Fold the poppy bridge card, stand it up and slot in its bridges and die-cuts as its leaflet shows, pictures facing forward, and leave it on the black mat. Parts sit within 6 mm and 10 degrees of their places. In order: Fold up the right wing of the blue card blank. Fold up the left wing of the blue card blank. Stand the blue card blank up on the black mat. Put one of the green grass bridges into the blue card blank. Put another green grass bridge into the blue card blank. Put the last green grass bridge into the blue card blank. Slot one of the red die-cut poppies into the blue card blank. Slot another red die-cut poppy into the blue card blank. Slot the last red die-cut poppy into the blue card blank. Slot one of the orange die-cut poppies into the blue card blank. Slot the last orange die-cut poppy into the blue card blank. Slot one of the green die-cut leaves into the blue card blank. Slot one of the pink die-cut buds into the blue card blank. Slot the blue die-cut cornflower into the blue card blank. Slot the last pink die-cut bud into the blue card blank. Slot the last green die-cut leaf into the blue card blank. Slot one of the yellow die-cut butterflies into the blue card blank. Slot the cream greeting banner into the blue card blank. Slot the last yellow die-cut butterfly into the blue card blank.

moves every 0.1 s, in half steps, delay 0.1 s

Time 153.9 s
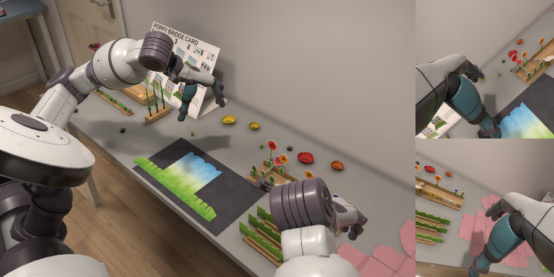C540 R555674367500600499586501551119t521486652i530630654m506630655e531671252 L488670492499600500415499448119t522514652i530370654m506370654e375666526

hold
B495500500
B482500500
B466500500
B454500500
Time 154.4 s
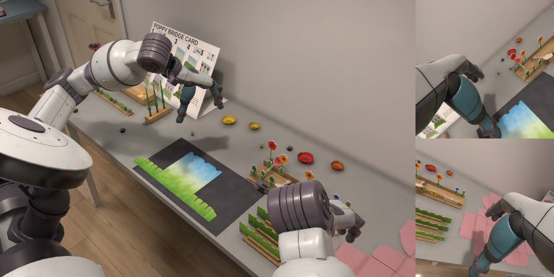C540 R552675366499600499586502551119t521486652i530630654m506630655e528671250 L485671491498600500415498448119t522514652i530370654m506370654e372666525

B449500500
B451500500
B460500500
B475500499
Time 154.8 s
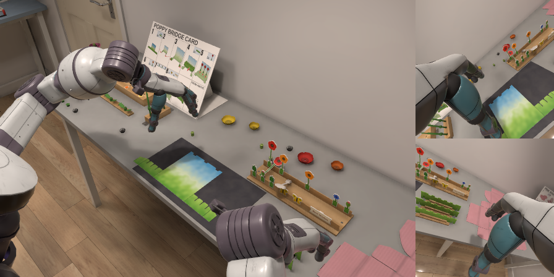C540 R532673353500600499586500551119t521486652i530630654m506630655e510671239 L465669478499600500415500448119t522514652i530370654m506370654e354666514

hold
hold
hold
hold
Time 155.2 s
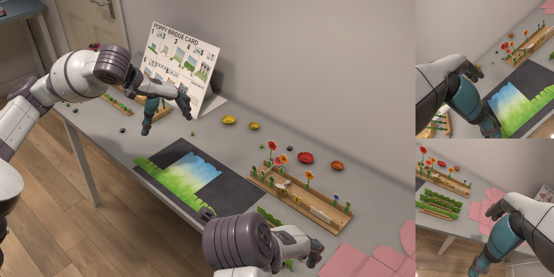C540 R530674352500600499586501551119t521486652i530630654m506630655e504671236 L463670477499600500414499448119t522514652i530370654m506370654e349666511

hold
hold
hold
hold
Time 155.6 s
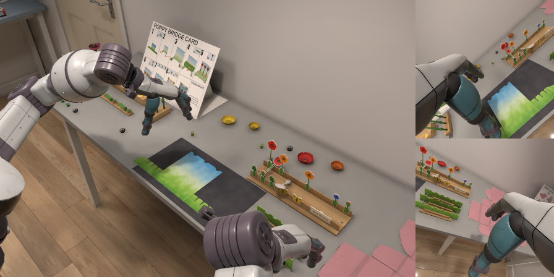C540 R529674351500600499586501551119t521486652i530630654m506630655e505671236 L462669476499600500414499448119t522514652i530370654m506370654e349666511

hold
hold
hold
Ri498500500m500488500
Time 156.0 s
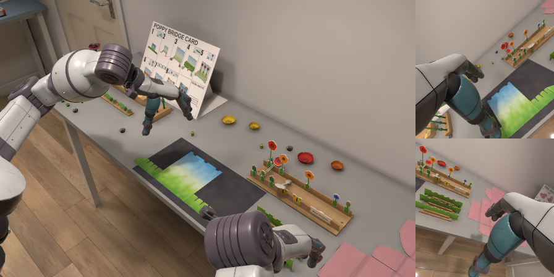C540 R529674351500600499586501551119t521486652i530630654m506630655e505671236 L463669477499600500414499448119t522514652i530370654m506370654e349666511

Ri495500500m500458491
Ri493500499m501433464
Ri494500499m503441446
Rm501468455
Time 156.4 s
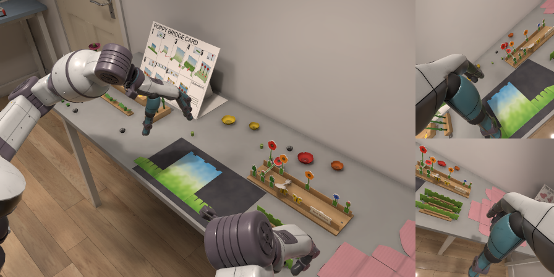C540 R529674352500600499586501551094t521486652i524629653m508572632e505671236 L463670477499600500414499448119t522514652i530370654m506370654e349666511

Rm500491478
Rm501497491
Rm501500493
hold
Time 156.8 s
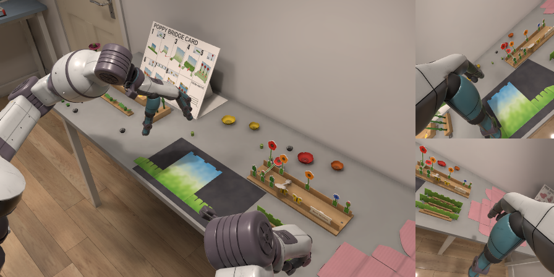C540 R529674351500600499586501551085t521486652i522629653m508554597e505671236 L463670477499600500414499448119t522514652i530370654m506370654e349666511

hold
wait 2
Li499500500m500504500
Li497500500m500529496
Li494500499m501562475
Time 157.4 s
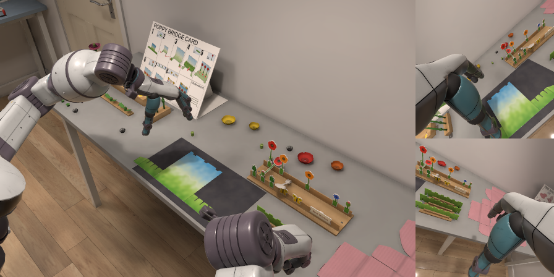C540 R529674351500600499586501551085t521486652i522629653m509555593e505671236 L463670477499600500414499448119t522514652i529370654m506373654e349666511

Li493500499m502564452
Lm502541448
Lm502516468
Lm501504489
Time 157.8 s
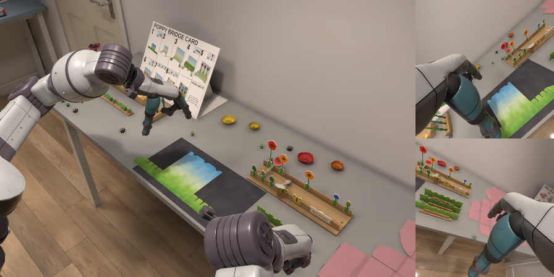C540 R529674351500600499586501551085t521486652i522629653m509555593e505671236 L463670477499600500414499448087t522514652i522371653m508443603e349666511

Lm500502493
hold
hold
hold
